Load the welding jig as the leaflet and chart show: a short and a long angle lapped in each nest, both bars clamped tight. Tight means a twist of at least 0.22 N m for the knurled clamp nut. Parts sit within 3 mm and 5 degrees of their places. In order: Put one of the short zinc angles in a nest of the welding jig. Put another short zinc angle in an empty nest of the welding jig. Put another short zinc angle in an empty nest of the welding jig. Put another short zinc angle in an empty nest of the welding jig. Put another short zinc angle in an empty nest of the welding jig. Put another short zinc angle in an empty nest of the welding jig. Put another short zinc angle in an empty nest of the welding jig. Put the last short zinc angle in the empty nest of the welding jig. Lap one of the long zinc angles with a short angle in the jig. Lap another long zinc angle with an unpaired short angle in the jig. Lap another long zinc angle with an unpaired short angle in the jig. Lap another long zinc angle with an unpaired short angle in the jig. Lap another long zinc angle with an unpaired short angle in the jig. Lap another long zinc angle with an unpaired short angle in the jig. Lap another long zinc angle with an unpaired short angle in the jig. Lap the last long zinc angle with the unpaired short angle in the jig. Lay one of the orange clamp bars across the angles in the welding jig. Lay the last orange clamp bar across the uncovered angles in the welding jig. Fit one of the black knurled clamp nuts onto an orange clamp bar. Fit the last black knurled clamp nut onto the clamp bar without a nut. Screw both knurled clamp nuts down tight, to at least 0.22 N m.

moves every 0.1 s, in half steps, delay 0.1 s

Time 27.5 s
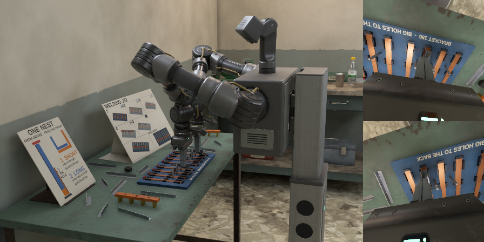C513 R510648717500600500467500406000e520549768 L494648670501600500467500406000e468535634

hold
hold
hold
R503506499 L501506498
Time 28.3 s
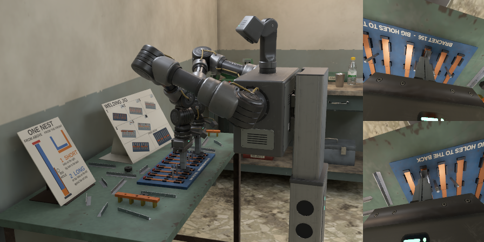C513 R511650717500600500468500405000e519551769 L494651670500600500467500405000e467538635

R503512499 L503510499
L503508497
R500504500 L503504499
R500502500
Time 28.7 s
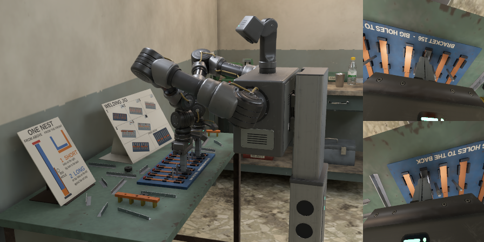C513 R511653716500600500468500405000e519553768 L495653670500600500467500406000e467540636

hold
L500500500
hold
hold
R500500500500500500516 L500500500500500500516
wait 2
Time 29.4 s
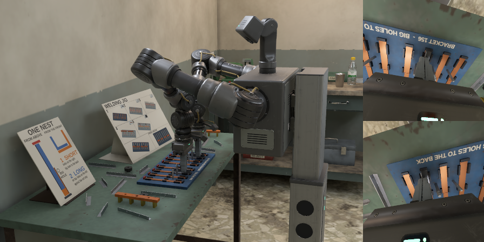C513 R511653716500600500468500405000e519553768 L495653670500600500466500406000e467540636

hold
hold
hold
R500492500 L501492498
R500478500 L501478498
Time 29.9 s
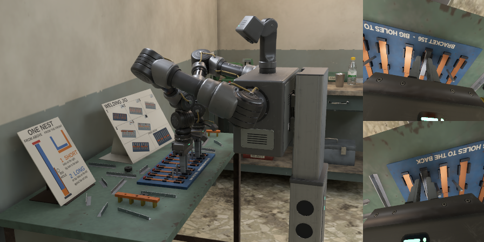C513 R511653716500600500468500405016e519553768 L495653670500600500467500406016e467540636

R501456498 L500456500
R501436498 L502436501e518442477
R503438499 L500438500e520444478
R502464501 L503462499e512466486
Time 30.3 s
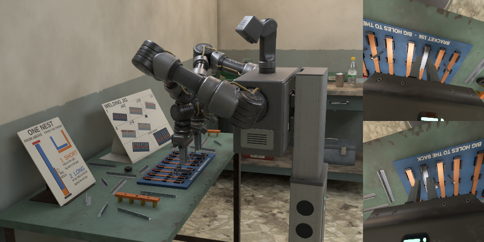C513 R511644716500600500468500405016e521547769 L495644670500600500467500406016e469533633

R504486510500504500500 L491486494500494500500e499486482
R509498527500512500500 L473498487501484498500e490498472
R521500556500522500500 L447502470501466498500
R535500589500534500500e570500579 L419500450500444500500
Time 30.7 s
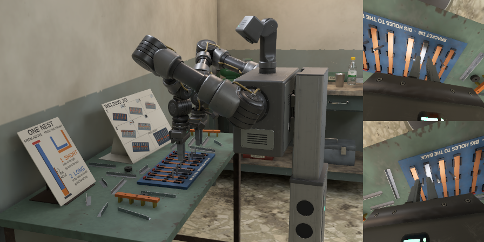C513 R512640720499600500462500407016e524542771 L491641668500600500474500403016e469529629

R547500614500544500500e596502599 L396500437500428500500
R552500628500550500500e617508605 L381498431500420500500e459532380
R553500631501552498500e630516599 L380500428500418500500e459548376
R551500630501552498500e639520588 L379502426499418502500e471550389
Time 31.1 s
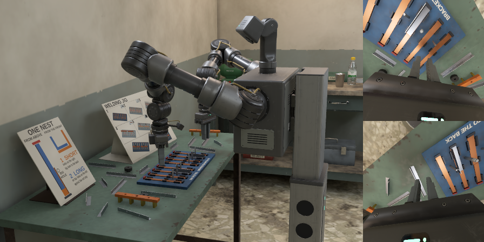C513 R522640744499600500436499424016e543543790 L470640655501600500524500403016e462532609

R550500628500550500500e641522573 L379500426499418502500e483550403
R553500627500550500500 L377498425497418501500e487546413
R545510608501542498500 L377500425499418502500e494536435
R531524575501530498500 L380500428499418502500
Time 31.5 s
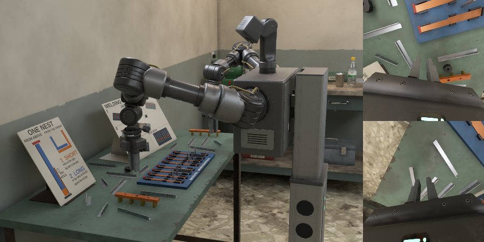C513 R532641769500600499413499451016e572548806 L445640640501600500574500433016e458542588

R517540543503516499500 L376500427499418502500
R505550519502506501500 L376502427500418500500
R500546504502502501500 L383502432500422500500
R499528502 L395500439499430502500
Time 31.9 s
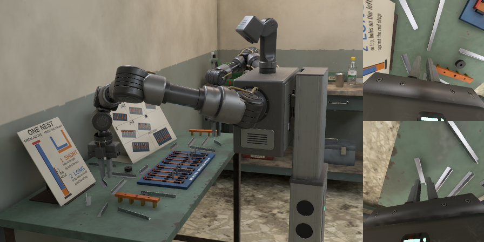C513 R536649777500600499408500460016e581555810 L420641625501600501599499484016e457548580

R500512500 L421508455499448502500
L452522474499468502500
L478538491499486502500
L492550499
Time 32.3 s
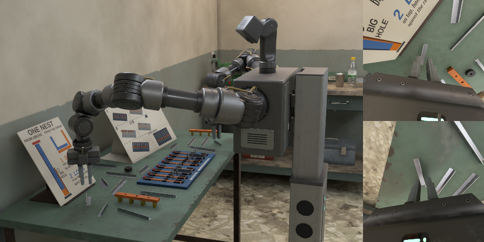C513 R536652777500600500408500461016e580557810 L407644617501600501599499517016e455553583

L497546501
L499530502e496526500
L499512502e497516501
Le499508497
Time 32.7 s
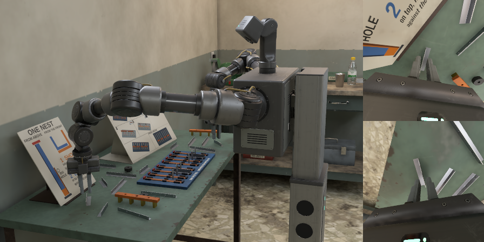C513 R535652777500600500408500461016e580557810 L406652617500600500598500518016e454559584

R500500500 L502500501
hold
hold
R500508500 L500508500
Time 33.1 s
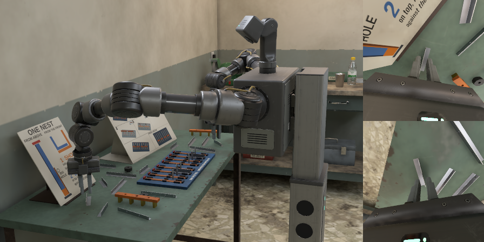C513 R535652777500600500408500461016e580557810 L406652617500600500598500517016e454560584

R500516500 L500516500
R500522500 L500522500
R500520500 L499520502
R500514500 L500514500
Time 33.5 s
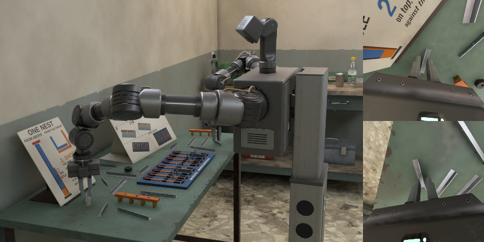C513 R535655777500600500408500460016e579559810 L406655617500600500598500517016e453562584

R500508500 L500508500
hold
hold
L500500500
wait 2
R500500500500500500484 L500500500498500499484
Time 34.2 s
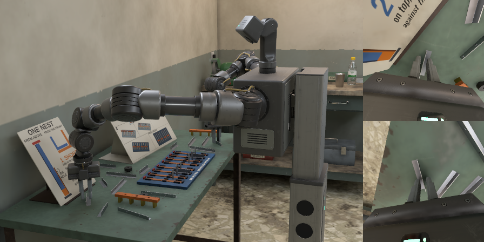C513 R535657777500600500408500461016e579560810 L406657617500600500598500517016e453563584

hold
hold
L501500498
hold
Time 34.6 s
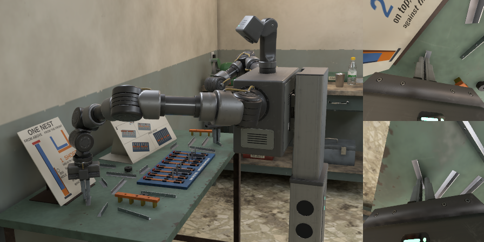C513 R535657777500600500408500461001e579560810 L406657617500600499599500517001e453563585

hold
R500492500 L500492500
R500480500 L500478500
R497454490500508500500 L509452504499506502500
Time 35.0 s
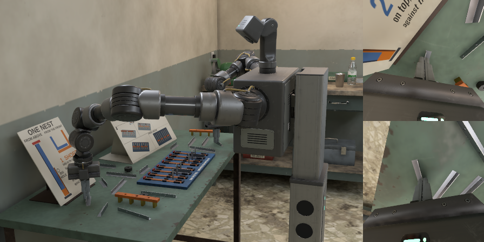C513 R535656777500600500408500460000e579560810 L406656617500600499598500517000e453563585

R493422475500522500500e496450490 L527422513499518502500
R481414450500546500500e468436478 L554416526500538500500
R470434419500574500500e428438465 L586436543501560498500
R459466398499594497500e397452457 L610466555501576498500
